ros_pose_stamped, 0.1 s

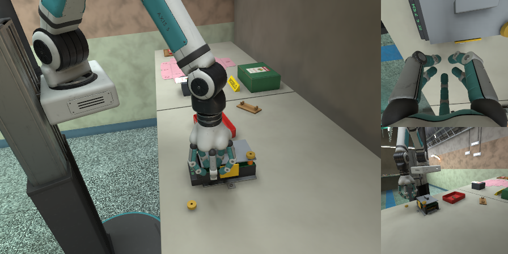R 318 -388 107, 1 0 -100, 13 -99 0, 35, tips 0 -25 147, 24 -7 146, 14 21 146, -15 21 146, -24 -8 146. Base. Camera 63 -825 555, 36 77 -52, 88 -47 -9
pose: {position: {x: 0.3182, y: -0.3884, z: 0.1073}, orientation: {x: 0.998, y: 0.067, z: 0.003, w: 0.000}}
gripper: {position: 0.0349}
thumb: {thumb_x: 0.0000, thumb_y: -0.0251, thumb_z: 0.1469}
index: {index_x: 0.0244, index_y: -0.0074, index_z: 0.1464}
middle: {middle_x: 0.0144, middle_y: 0.0209, middle_z: 0.1463}
ring: {ring_x: -0.0152, ring_y: 0.0209, ring_z: 0.1461}
little: {little_x: -0.0240, little_y: -0.0084, little_z: 0.1464}
base: {forward: 0.0000, left: 0.0000, turn_left: 0.000}

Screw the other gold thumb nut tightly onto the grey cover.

pose: {position: {x: 0.2888, y: -0.3898, z: 0.0985}, orientation: {x: 0.966, y: 0.260, z: 0.003, w: -0.001}}
gripper: {position: 0.0352}
index: {index_x: 0.0244, index_y: -0.0070, index_z: 0.1459}
middle: {middle_x: 0.0144, middle_y: 0.0208, middle_z: 0.1464}
ring: {ring_x: -0.0151, ring_y: 0.0212, ring_z: 0.1460}
little: {little_x: -0.0243, little_y: -0.0088, little_z: 0.1462}
base: {forward: -0.0002, left: 0.0000, turn_left: -0.001}
